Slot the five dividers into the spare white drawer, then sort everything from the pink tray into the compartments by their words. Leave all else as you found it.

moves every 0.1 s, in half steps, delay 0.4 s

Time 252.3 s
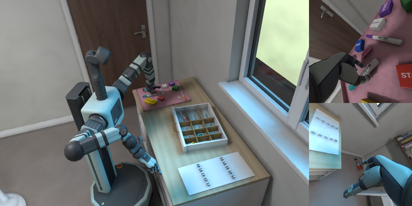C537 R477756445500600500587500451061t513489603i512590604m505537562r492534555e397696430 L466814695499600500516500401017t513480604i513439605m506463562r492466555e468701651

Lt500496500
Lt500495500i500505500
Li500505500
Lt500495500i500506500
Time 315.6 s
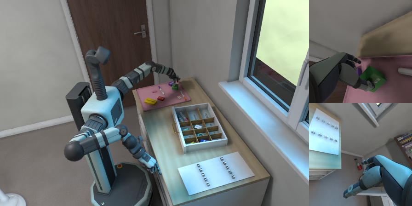C537 R477756445500600500587500451061t513489603i512590604m505537562r492534555e397696430 L524805721498600501458500409045t513500605i513422606m506464563r492466556e474720652

L504498512
L504496509
L498486499
L493474489
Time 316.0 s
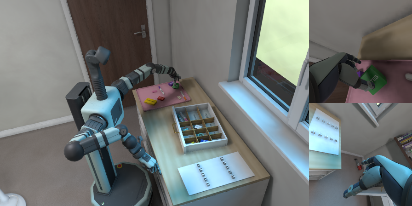C537 R477756445500600500587500451061t513489603i512590604m505537562r492534555e397696430 L526804724498600501458500409045t513500605i513422606m506464563r492466556e473726652

L491464480
L487460478
L487464478
L489470484
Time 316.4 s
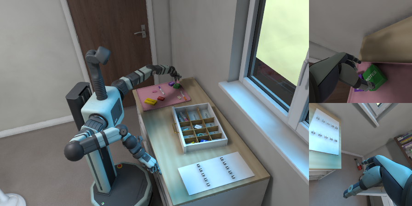C537 R477756445500600500587500451061t513489603i512590604m505537562r492534555e397696430 L527803726498600501458500409045t513500605i513422606m506464563r492466556e473724653

L493482491
hold
hold
L498498499
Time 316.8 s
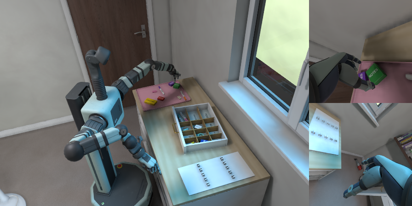C537 R477756445500600500587500451061t513489603i512590604m505537562r492534555e397696430 L525795721499600501458501409045t513500605i513422606m506464563r492466556e472712651

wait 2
L499510502
L502524508500502500500
L503540511498502499500
L503550511t500499500i500501500
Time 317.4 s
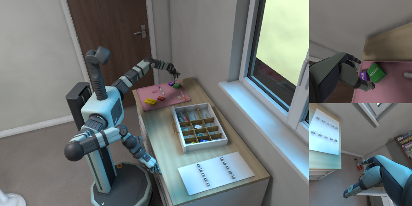C537 R477756445500600500587500451061t513489603i512590604m505537562r492534555e397696430 L524794721498600501458500409045t513500605i513422606m506464563r492466556e472711651

L500548507498500499500t500496500i500504500
L497540501i500503500m500500499r500500499
L497530498t500499500i500499500r499500500
L498522499t500498500i500502500r499500500
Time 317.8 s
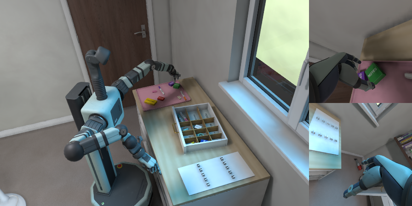C537 R477756445500600500587500451061t513489603i512590604m505537562r492534555e397696430 L525801723499600500457500410045t513500605i513422606m506464563r492466556e473721652

L498512499t500496500i500504500r500500501
L497504498t500496500i500503500
Lt500496500i500503500
L498498499t500497500i500504500
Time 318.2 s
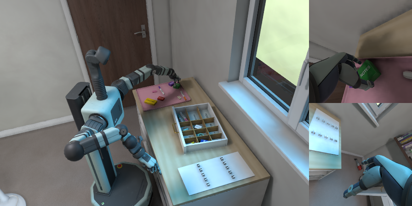C537 R477756445500600500587500451061t513489603i512590604m505537562r492534555e396696430 L525810723499600500457499410041t513497605i513424606m506464562r491466555e473729653

Lt500497500
Lt500497500i500504500
Lt500497500i500504500
Li500503500r500500499
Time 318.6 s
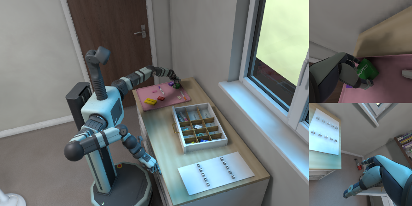C537 R477756445500600500587500451061t513489603i512590604m505537562r492534555e397696430 L525811723499600500457499410035t513493605i513428606m506464562r492466556e473730653

Lt500493499i500507499m500500498r500500498
Lt501489499i501511499m500500497r500500497
hold
Lt501487499i501513499m500500497r500500498
L497494498m500500497r500500498
L497484498r500500498
L498470499m500500497r500500498
L499452497
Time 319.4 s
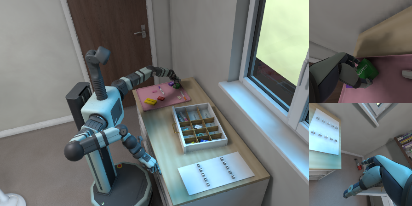C537 R477756445500600500587500451061t513489603i512590604m505537562r492534555e397696430 L525812724499600500457499410031t513491604i513432605m506464559r492466553e473730653

L499434497m500500498r500500498
L497422498
L497422498m500499498r500499498
L497438498
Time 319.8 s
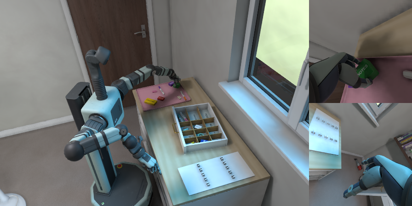C537 R477756445500600500587500451061t513489603i512590604m505537562r492534555e397696430 L525807724499600500457499410030t513491604i513432606m506463556r492466551e473724653

L498460499
L498480499r500499499
hold
hold
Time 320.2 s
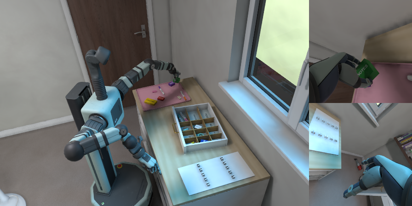C537 R477756445500600500587500451061t513489603i512590604m505537562r492534555e396696430 L525792723499600500457499410031t513491604i513432606m506463554r492466549e471712652

hold
B502496500
B508486500
B516473500
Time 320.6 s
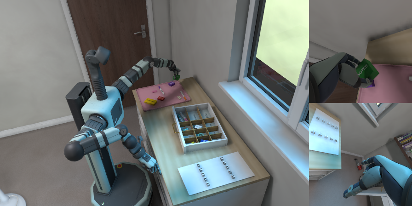C537 R477756445500600500587500451061t513489603i512590604m505537562r492534555e397696430 L525788723499600500457499410031t513491604i513432606m506462553r492465548e471710652

B523462500
B527456500
B526458500
B521465500
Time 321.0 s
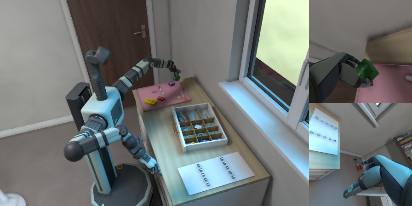C537 R479755440501600499587499452061t513489603i512590604m505537562r492534555e398696424 L527789718499600499457499410031t513491604i513432606m506462553r492464548e473710645

B513478500
B504492500
hold
hold
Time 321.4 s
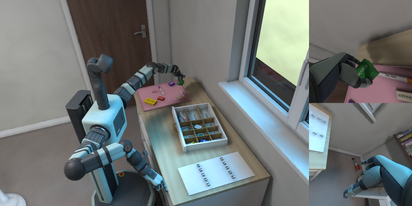C537 R486757417500600501587500451061t513489603i512590604m505537562r492534555e405696403 L534787695499600501457500410031t513491604i513432606m506462553r492464548e479710625

hold
hold
hold
hold
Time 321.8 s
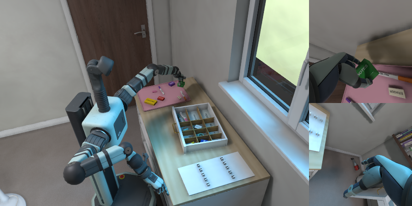C537 R485755417501600499588499452061t513489603i512590604m505537562r492534555e405696401 L533789695499600499457499410031t513491604i513432606m506462553r492464548e479710623

hold
hold
hold
L504496481500502500500
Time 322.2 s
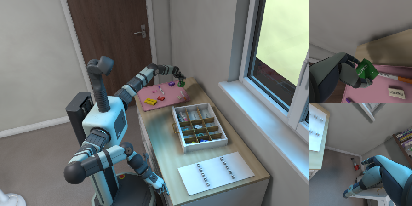C537 R486756416500600500587500451061t513489603i512590604m505537562r492534555e405696401 L534788694499600500457499410031t513491604i513432606m506462553r492464548e479710623

L511496462
L521496441500504500500
L529496420500508500500
L535496407500508500500
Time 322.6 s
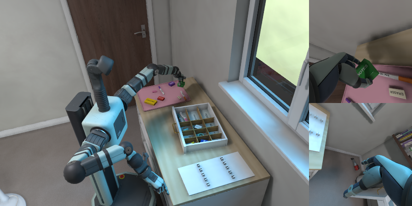C537 R486756416500600500587500451061t513489603i512590604m505537562r492534555e405696401 L534789693499600500457499410031t513491604i513432606m506462553r492464548e480709622

L536498400500508500500t499487499r500499499
L537498399500508500500
L537498399498508499500
L537498399498510499500
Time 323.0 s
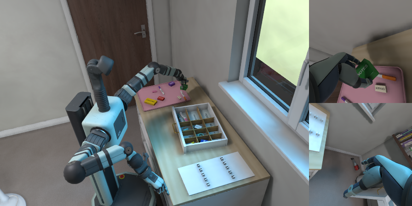C537 R486756416500600500587500451061t513489603i512590604m505537562r492534555e405696401 L541788677499600500453499412031t513491604i513432606m506462553r492464548e483702615

L536498400500510500500
L534498399500508500500t502487499
L536498400500508500500
L537498399498510499500
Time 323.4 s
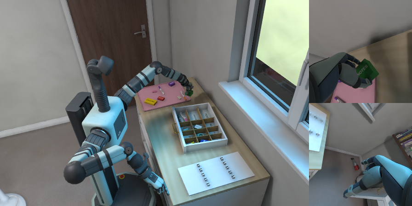C537 R486756416500600500587500451061t513489603i512590604m505537562r492534555e405696401 L550788655499600500447499415031t511491605i513432606m506462553r492464547e488697604

L536498400498508499500
L538496401500508500500
L538498401500510500500
L536498400500508500500
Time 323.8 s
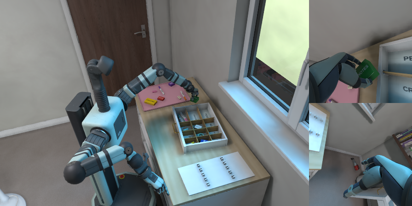C537 R486756416500600500587500451061t513489603i512590604m505537562r492534555e405696401 L558788633499600500441499419031t512491605i513432606m506462553r492464547e492695593

L536498400498508499500
L538498401499510497500
L536500405501508498500
L534502408500508500500
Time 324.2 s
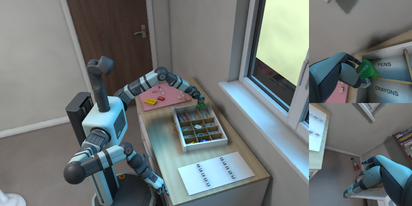C537 R486756416500600500587500451061t513489603i512590604m505537562r492534555e405696401 L567788611499600500436499423031t512491605i513432606m506462553r492464547e496696580

L530508418498508499500
L517520447
L506526478500502500500
L502516497
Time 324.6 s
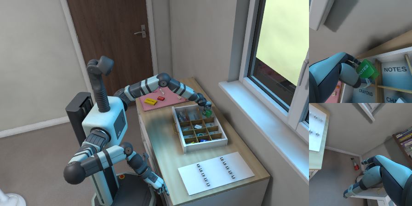C537 R486756416500600500587500451061t513489603i512590604m505537562r492534555e405696401 L576788589500600500431500427031t512491605i513432606m506462553r492464547e499701568

hold
hold
hold
hold
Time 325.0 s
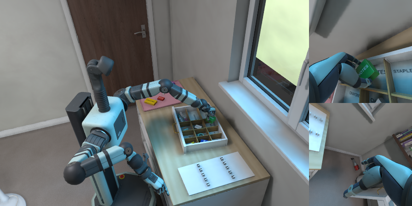C537 R486756416500600500587500451061t513489603i512590604m505537562r492534555e405696401 L579793581500600500430500429031t512491605i513432606m506462553r492464547e500707563

hold
hold
L498500503
L497500505
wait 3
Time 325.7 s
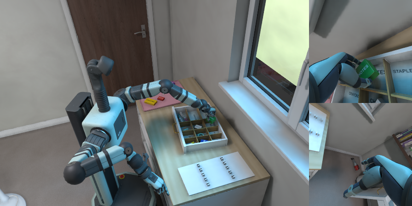C537 R486756416500600500587500451061t513489603i512590604m505537562r492534555e405696401 L579793582500600500430500429031t512491605i513432606m506462553r492464547e500707564

L496512500
L494526499499498502500
L496538500
L497544501
L497544501
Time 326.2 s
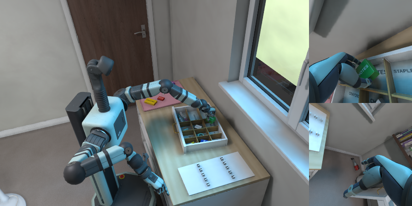C537 R486756416500600500587500451061t513489603i512590604m505537562r492534555e405696401 L579793582500600500430500429031t512491605i513432606m506462553r492464547e500707564

L499538502
L499530502
L497522501t501491499i501509499
L497512501t500497500i500503500
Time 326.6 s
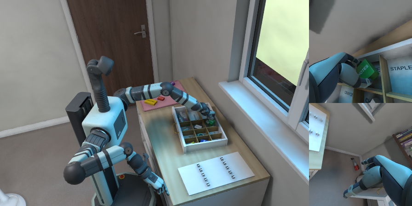C537 R486756416500600500587500451061t513489603i512590604m505537562r492534555e405696401 L578802582499600500430499428031t512491605i513432606m506462553r492464547e502714563

Lt500501500i500499500
L497500501
Lt500501500i500499500
Lt500501500i500499500
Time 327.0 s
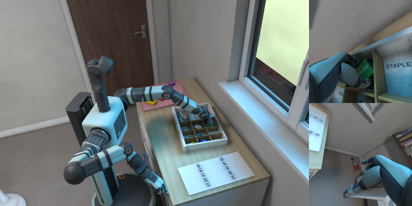C537 R486756416500600500587500451061t513489603i512590604m505537562r492534555e405696401 L578809582499600499430499428031t512491605i513432606m506462553r492464547e503719563

Lt500503500i500497500
Lt500504500i500496500
Lt500503500m500500502r500501502
Lm500500505r500502505
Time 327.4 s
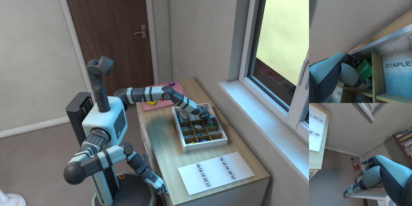C537 R486756416500600500587500451061t513489603i512590604m505537562r492534555e405696401 L578809582500600499430499428034t512493605i512430606m506462553r492464547e503719563

Lm500502506r500502505
Lm500501506r500502505
Lm500500505r500501504
hold
Lr500500502
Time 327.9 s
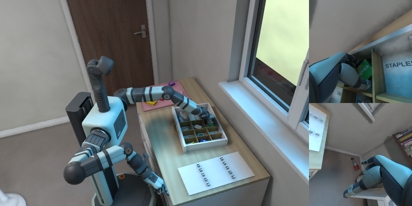C537 R486756416500600500587500451061t513489603i512590604m505537562r492534555e405696401 L578809581500600499430499428039t512496605i512426606m506463556r492465550e503719563

L499496502t500499500
L497484501
L496468502
L497446501
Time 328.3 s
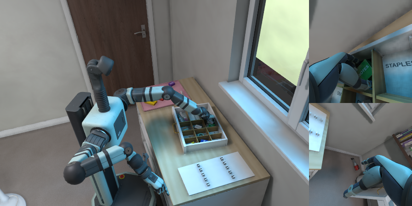C537 R486756416500600500587500451061t513489603i512590604m505537562r492534555e405696401 L578809581499600499430499428039t512496605i512426606m506463562r492466555e503719563

L497428505
L488420523500502500500t500496500i500503500
L476426548502504501500t500493500i500507500
L463454573500508500500t500490500i500510500
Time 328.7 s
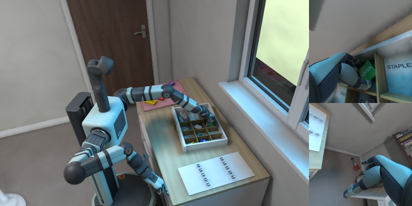C537 R486756416500600500587500451061t513489603i512590604m505537562r492534555e405696401 L578802581499600499430499428039t512496605i512426606m506463562r492466555e502713563

L454484589500510500500t500498500i500502500
L450500596500508500500t501493499i501507499m500500498r500500498
L452500597500508500500t500501500i500502500m499500500r500500501
L452498597500510500500t500497500i500503500r500500501
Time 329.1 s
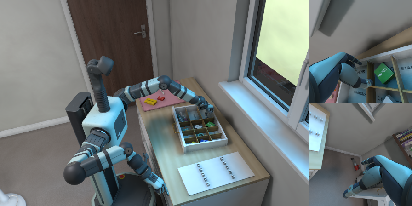C537 R485756416500600500587500451061t513489603i512590604m505537562r492534555e405696401 L573788591500600500428500431030t512490605i512432606m506463562r492466555e497698570

L450498596501510498500t500498500i500503500m500500501r500500501
L449498598501510498500t501492499i501508499m500500499r500499498
L450500599500508500500t500499500i500501500m500500501r500499500
L452500597500508500500i500498500r500500501
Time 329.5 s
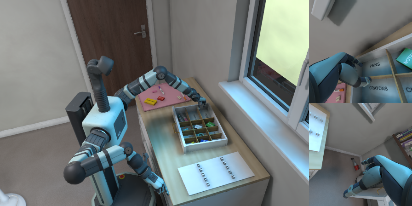C537 R486756416500600500587500451061t513489603i512590604m505537562r492534555e405696401 L563788612499600500423500436025t512487604i513436605m505463562r492466555e492691586

L451498594500510500500
L450498596500510500500t500501500
L450498596500510500500
L450498596500508500500
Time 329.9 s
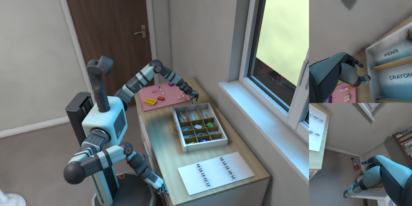C537 R485756416500600500587500451061t513489603i512590604m505537562r492534555e405696401 L552788633500600500419500442020t513483604i513439605m505463562r492466555e486689600

L450498596501508498500
L450498596501510498500
L452500592500510500500
L457516579500508500500
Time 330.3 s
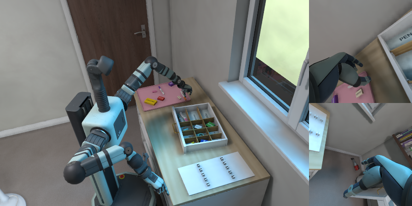C537 R486756416500600500587500451061t513489603i512590604m505537562r492534555e405696401 L541788655500600500415500448022t513484604i513437605m505463563r492466556e477691614

L467534564500506500500
L480540537
L493534512
L497516501
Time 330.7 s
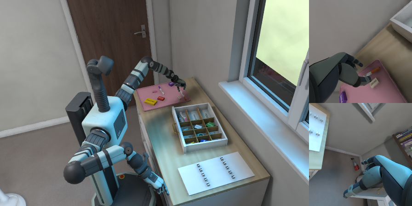C537 R485756416500600500587500451061t513489603i512590604m505537562r492534555e405696401 L531790674500600500411500454022t513484604i513437605m505463563r492466556e470698625

hold
L498498496
hold
L498498499
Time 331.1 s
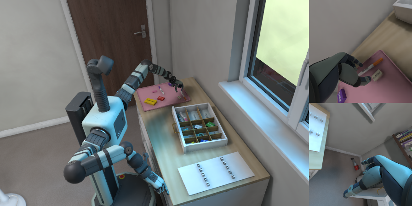C537 R486756416500600500587500451061t513489603i512590604m505537562r492534555e405696401 L528797680500600500410500456022t513484604i513437605m505463563r492466556e469705629

hold
hold
hold
hold
L499496495
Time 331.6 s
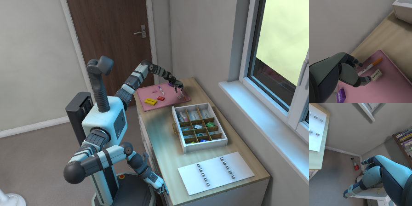C537 R486756416500600500587500451061t513489603i512590604m505537562r492534555e405696401 L528797679500600500410500455022t513484604i513437605m505463563r492466556e469705629

hold
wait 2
L497512501
L496526500
L496540500
